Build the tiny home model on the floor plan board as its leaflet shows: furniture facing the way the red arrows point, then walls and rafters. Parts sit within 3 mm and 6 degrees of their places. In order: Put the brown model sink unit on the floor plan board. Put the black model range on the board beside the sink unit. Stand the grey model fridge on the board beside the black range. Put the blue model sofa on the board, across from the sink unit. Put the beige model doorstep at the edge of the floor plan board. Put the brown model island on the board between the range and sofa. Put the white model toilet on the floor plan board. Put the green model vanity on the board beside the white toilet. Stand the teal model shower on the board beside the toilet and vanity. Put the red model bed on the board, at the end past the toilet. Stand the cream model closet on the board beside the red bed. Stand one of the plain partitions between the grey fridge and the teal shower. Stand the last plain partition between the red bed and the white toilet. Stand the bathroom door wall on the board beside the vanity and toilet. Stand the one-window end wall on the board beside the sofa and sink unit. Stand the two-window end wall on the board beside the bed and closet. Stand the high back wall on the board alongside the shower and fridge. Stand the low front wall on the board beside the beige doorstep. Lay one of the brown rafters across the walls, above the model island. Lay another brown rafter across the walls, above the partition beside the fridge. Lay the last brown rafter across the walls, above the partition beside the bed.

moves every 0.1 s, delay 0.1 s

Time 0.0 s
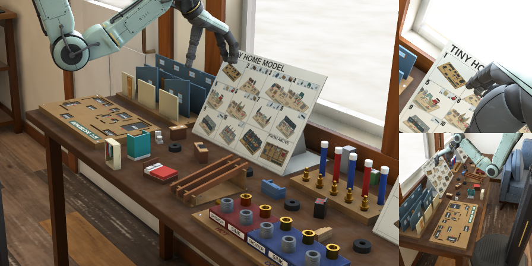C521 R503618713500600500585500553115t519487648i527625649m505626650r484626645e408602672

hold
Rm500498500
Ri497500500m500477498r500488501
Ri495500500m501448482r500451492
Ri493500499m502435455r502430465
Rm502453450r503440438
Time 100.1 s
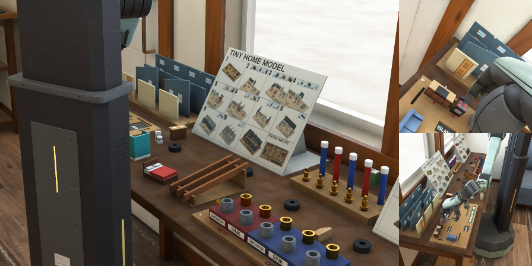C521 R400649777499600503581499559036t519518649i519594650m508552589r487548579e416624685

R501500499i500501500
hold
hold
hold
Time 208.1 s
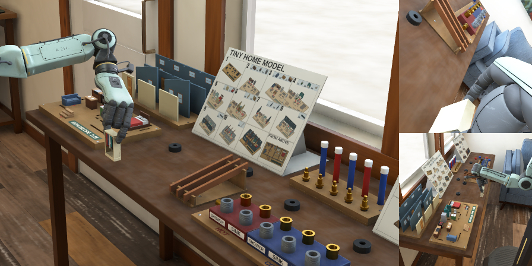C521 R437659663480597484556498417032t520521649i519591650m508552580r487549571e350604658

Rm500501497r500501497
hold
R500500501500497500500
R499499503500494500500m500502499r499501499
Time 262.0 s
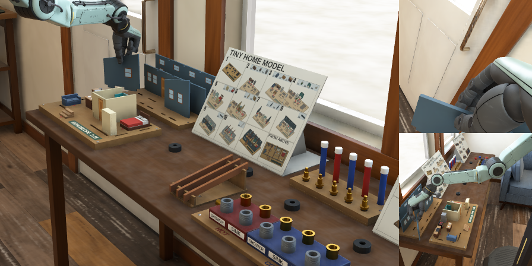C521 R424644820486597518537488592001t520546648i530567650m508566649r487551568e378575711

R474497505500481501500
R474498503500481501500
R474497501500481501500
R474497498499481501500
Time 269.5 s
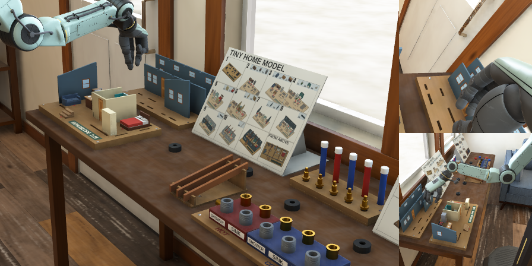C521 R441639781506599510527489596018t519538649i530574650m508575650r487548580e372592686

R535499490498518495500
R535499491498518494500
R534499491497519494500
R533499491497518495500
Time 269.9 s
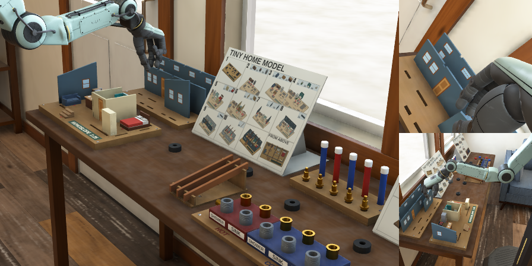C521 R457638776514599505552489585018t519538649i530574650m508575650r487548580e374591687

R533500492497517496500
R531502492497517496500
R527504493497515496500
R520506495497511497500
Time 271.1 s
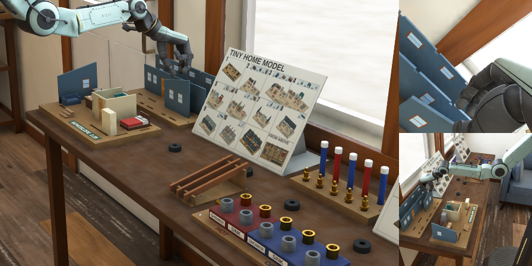C521 R478641770522597490580488559018t519538649i530574650m508575650r487548580e382584695

R500513500
R500516500500499500500
R499516499
R499516499
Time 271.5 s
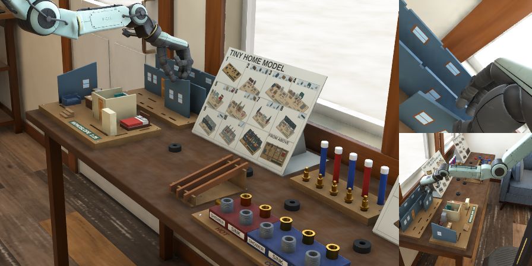C521 R478647770522597490579488560018t519538649i530574650m508575650r487548580e382583695

R500514500
R500508500
hold
hold
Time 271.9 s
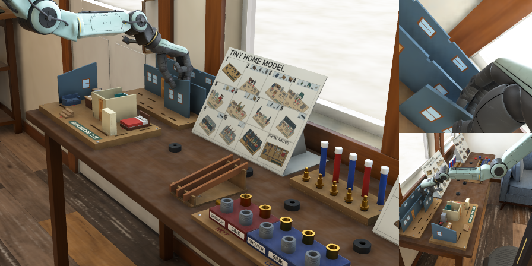C521 R478652770522597490579488560018t519538649i530574650m508575650r487548580e383583695

Rt500503500i500498500m500499500
Rt500506500i500495500m500495500
hold
Rt500505500i500495500m500495500
Rt500505500i500495500m500495500
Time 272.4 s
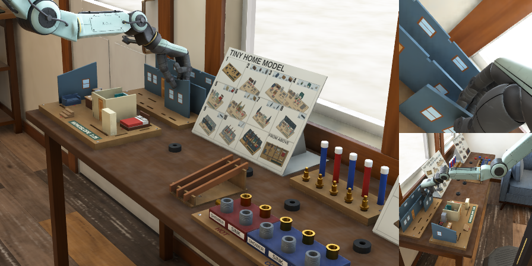C521 R478652770522597490579488560009t519543649i530570650m508571650r487548580e383583695

Rt500505500i500495500m500495500
Rt500501500i500498500m500495500
Rt501504498i500498499m500499499
Rt501510496i499496498m500497498r500500498
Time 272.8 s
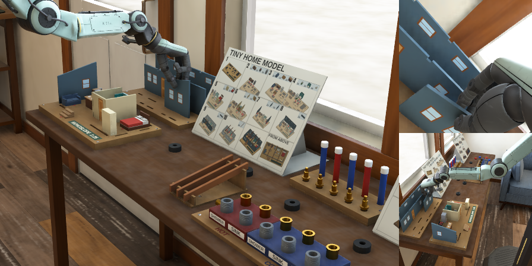C521 R478652770522597490579488560004t519544650i531567651m508567650r487548580e383583695

Rt502516494i499493497m500495497r500500496
R500499500t502517495i498492497m500494497
R500496500t501515495r500500496
R500493500r500500497
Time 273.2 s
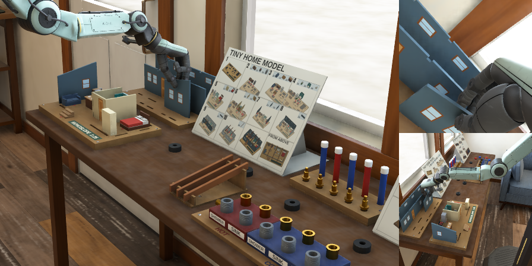C521 R478652770522597490579488560001t520547648i531567650m508567650r487548576e383583695

R500491500m499493497r500500497
R500490500r500501497
R500490500
R500492500r500501497
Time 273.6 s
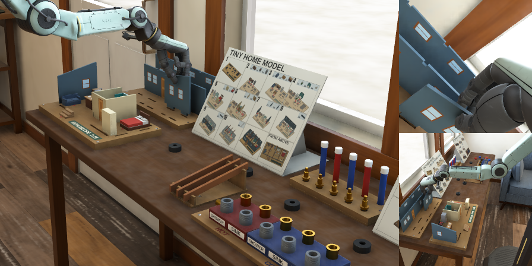C521 R478648770522597491579488560001t519547648i530567650m508567650r487549572e382584695

hold
Rr500501497
hold
hold
R500494496500498500500r500502499
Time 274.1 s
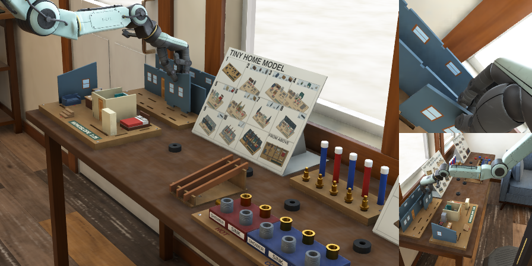C521 R478646770522597490579488560001t519547648i530567650m508567650r487550569e382584695

R500489490500495500500
R500489482500490500500
R500490475500486500500
R501491471500483501500
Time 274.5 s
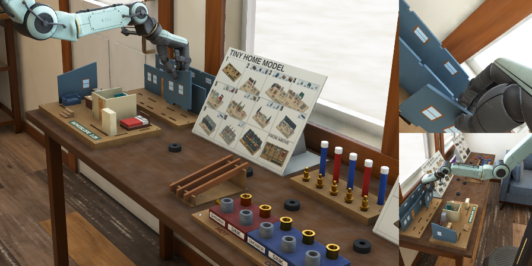C521 R478644767522597492576488564001t519547648i530567650m508567650r487552567e381587690

R502493469500482501500
R501494468500481500500
R500495469500481500500
R500494469500481501500
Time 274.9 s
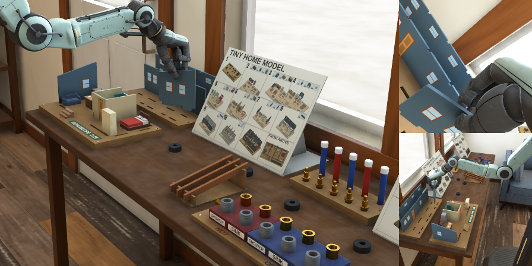C521 R478640753524597498553488584001t519547648i530567650m508567650r487552567e380591679

R499495469500481501500
R498496470500482501500
R497496471500482501500
R496496472500481501500
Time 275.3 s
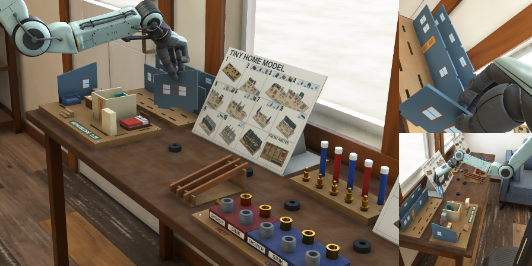C521 R478638741524597505530488594001t519547648i530567650m508567650r487552567e382593671

R494497473499481501500
R492498474499481501500
R490498475500481501500
R487499477500482501500
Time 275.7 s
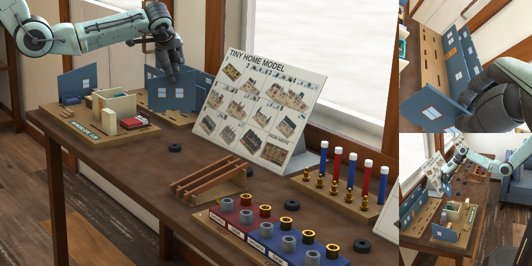C521 R475636728522597512499488599001t519547648i530567650m508567650r487552567e386591666

R484501479499482501500
R480503481499481501500
R476504484499481501500
R469506488499481501500
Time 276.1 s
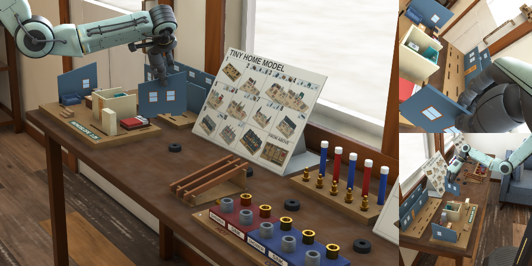C521 R467636719518597517471488595001t519547648i530567650m508567650r487552567e387591663

R462509493499482501500
R460515498499484501500
R464518501500487501500
R478519502500492501500
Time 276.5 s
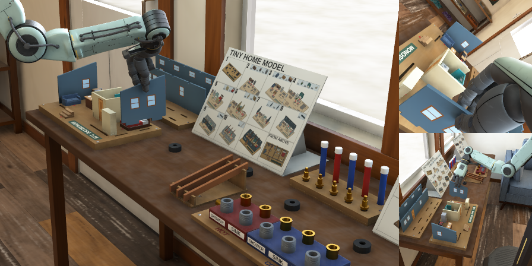C521 R452640716513597521447489584001t519547648i530567650m508567650r487552567e382594662

R491517502
R498510501
hold
hold
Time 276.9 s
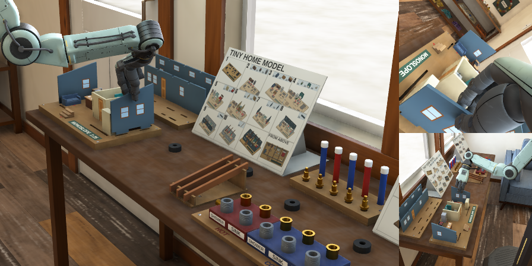C521 R446647717511597521441489580001t519547648i530567650m508567650r487552567e378596662

hold
hold
R499500502
R498501503
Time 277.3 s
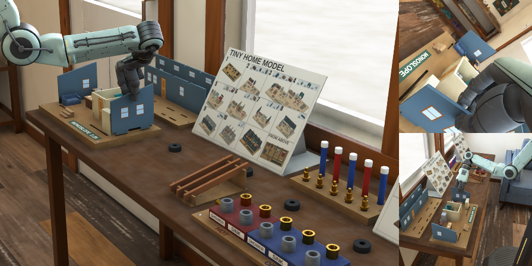C521 R446647716511597521441489580001t519547648i530567650m508567650r487552567e379596662

R498502502
R499502501
R499502500
R500503500
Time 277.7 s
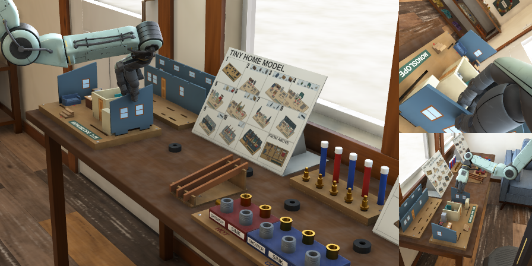C521 R445648718511597521441489580001t519547648i530567650m508567650r487552567e378596662

R500503500
R500502500
hold
hold
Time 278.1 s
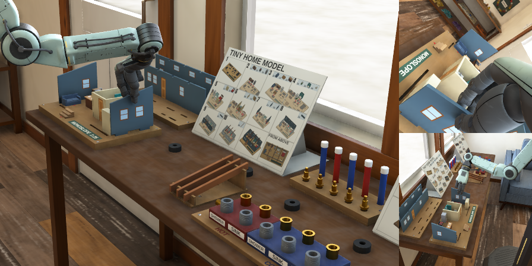C521 R445649718511597521441489580001t519547648i530567650m508567650r487552567e378596662

R500500499
hold
hold
hold
R500501500
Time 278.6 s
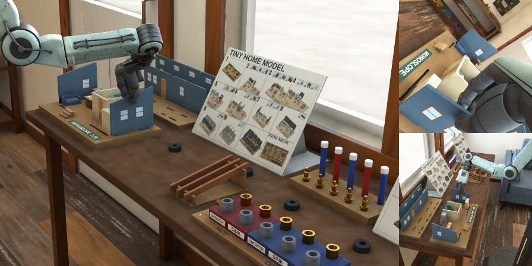C521 R445649717511597521441489580001t519547648i530567650m508567650r487552567e378596662

R500503500
R500503500
R500503500t501511497i499495498m500494497
Rt500504499i500498499m500498499
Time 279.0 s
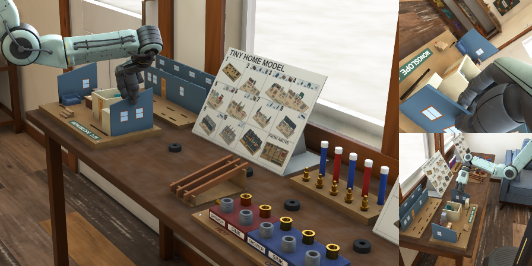C521 R445651717511597521441489580001t519547648i530567650m508567650r487552567e378596662

Rt500499500i500501500m500501500
hold
Rt500499500i500501500m500501500
Ri500501500m500501500
Rt500497500i500503500m500503500
Rt500493500i500505500m500505500r500498503
Rt500494500r500497507
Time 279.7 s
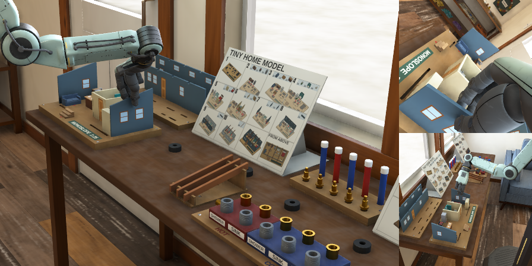C521 R445651717511597521441489580006t519544649i530569650m508569650r487552567e378596662

Rr500497508
Rr500498508
Rr500499506
R500499500
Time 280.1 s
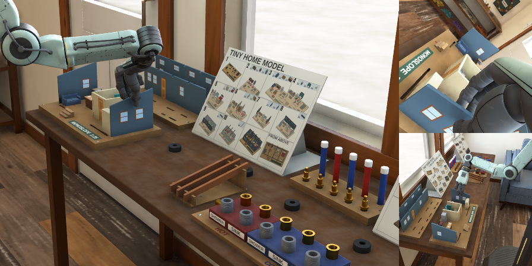C521 R445651717511597521441489580016t519538649i530574650m508574650r487548576e378596662

R500495500
R500489500
R499483500
R499479500
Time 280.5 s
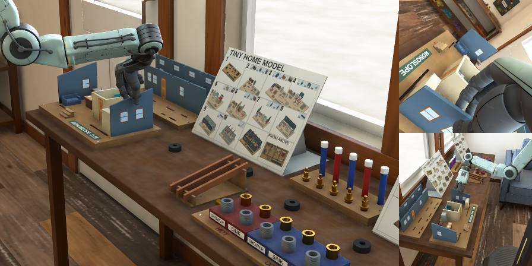C521 R445649717511597521441489580016t519538649i530574650m508574650r487548579e378596662

R500481500
R500487500
R500493500
hold
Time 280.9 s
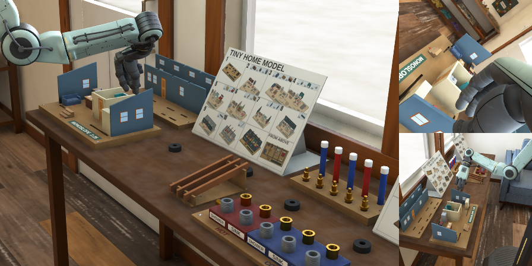C521 R445641717511597521441489580016t519538649i530574650m508574650r487548579e378596662

hold
hold
R502499505500503501500i500501500m500501500
R505497511499506501500
